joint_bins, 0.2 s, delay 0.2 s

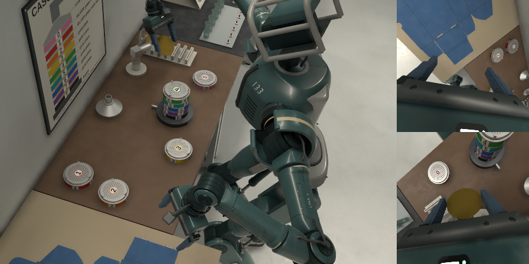R joints 109 66 -115 82 -59 99 -125, 412 -388 932, -34 29 -89, 64 77 0, 78. L joints 121 105 -95 123 -86 93 -132, 335 447 1014, 36 -8 -93, 45 -86 25, 110. Torso joints 337. Base. Camera 344 1127 2141, -4 -67 -74, -100 -3 9

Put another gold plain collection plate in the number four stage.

119 126 129 126 154 127 139 168 128 128 128 128 128 128 128 255 128 128 128 128
